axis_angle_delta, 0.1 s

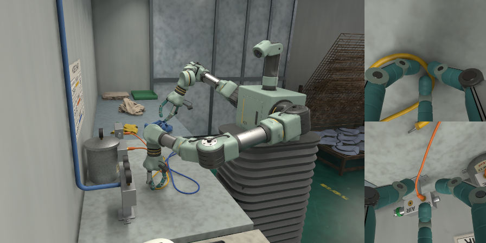R 437 -301 234, 46 -10 -88, 78 53 34, 31, tips 0 -24 147, 20 11 146, -21 11 147. L 556 10 16, 0 1 -100, 65 76 1, 12, tips 0 12 147, 14 -8 147, -12 -7 147. Base. Camera 729 982 608, -28 -92 -29, -96 28 3

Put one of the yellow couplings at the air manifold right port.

right position: 0.0 0.0 0.0; gripper: 3.1; thumb: 0.0 0.0 0.0; index: 0.1 0.1 0.0; middle: 0.0 0.0 0.0
left position: -0.1 -0.1 -0.2; rotation: -0.73 0.42 -0.54 0.1; gripper: 0.0; thumb: 0.0 0.0 -0.1; index: -0.5 0.3 0.0; middle: 0.5 0.3 0.0
base: 0.0 0.0 0.0
